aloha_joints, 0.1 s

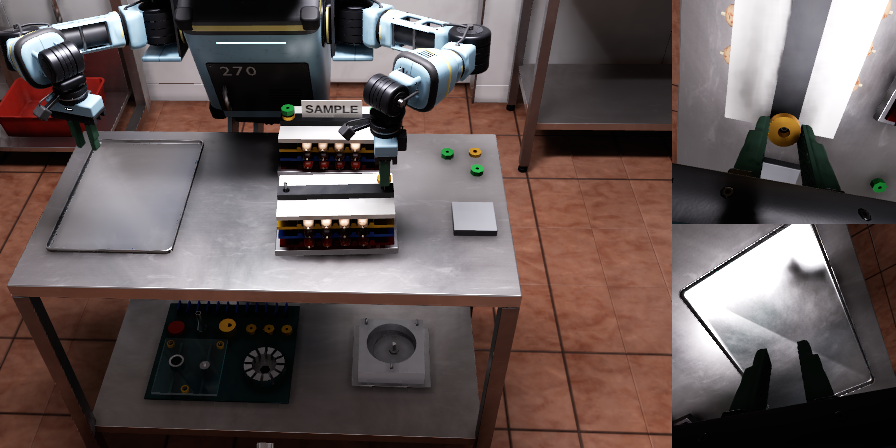R joints 122 62 -77 106 -80 108 62, 460 -338 221, 0 0 -100, -27 -96 0, 28. L joints 126 57 -92 100 97 -96 -45, 504 326 170, 0 0 -100, -100 -4 0, 29. Torso joints 426. Base. Camera 1780 314 1228, -72 -6 -69, -5 100 -3
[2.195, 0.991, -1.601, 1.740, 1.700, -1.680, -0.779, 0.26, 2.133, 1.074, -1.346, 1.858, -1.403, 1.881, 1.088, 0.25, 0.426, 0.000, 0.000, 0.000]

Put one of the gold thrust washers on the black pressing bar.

[2.168, 0.997, -1.606, 1.749, 1.681, -1.655, -0.778, 0.18, 2.133, 1.074, -1.346, 1.858, -1.403, 1.881, 1.089, 0.25, 0.426, 0.000, 0.000, 0.000]
